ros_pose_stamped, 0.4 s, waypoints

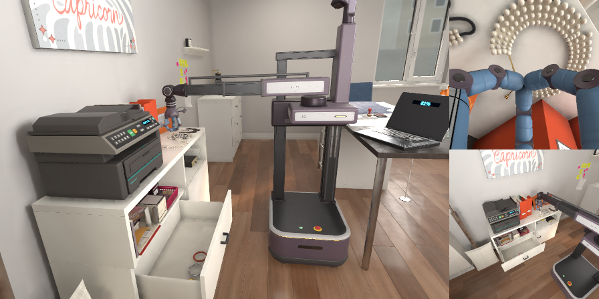R 113 -838 531, 0 0 -100, 96 28 0, 3, tips 0 -9 133, 8 4 133, -9 5 133. Camera 1621 -246 920, -93 -17 -31, -16 99 -4
pose: {position: {x: 0.1125, y: -0.8382, z: 0.5312}, orientation: {x: 0.601, y: 0.799, z: 0.001, w: 0.000}}
gripper: {position: 0.0027}
thumb: {thumb_x: 0.0000, thumb_y: -0.0093, thumb_z: 0.1327}
index: {index_x: 0.0079, index_y: 0.0042, index_z: 0.1328}
middle: {middle_x: -0.0087, middle_y: 0.0047, middle_z: 0.1332}

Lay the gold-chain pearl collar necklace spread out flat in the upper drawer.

pose: {position: {x: 0.1123, y: -0.8384, z: 0.6391}, orientation: {x: 0.601, y: 0.799, z: 0.001, w: 0.000}}
gripper: {position: 0.0000}
thumb: {thumb_x: 0.0000, thumb_y: -0.0042, thumb_z: 0.1293}
index: {index_x: 0.0006, index_y: 0.0004, index_z: 0.1276}
middle: {middle_x: -0.0012, middle_y: 0.0006, middle_z: 0.1282}
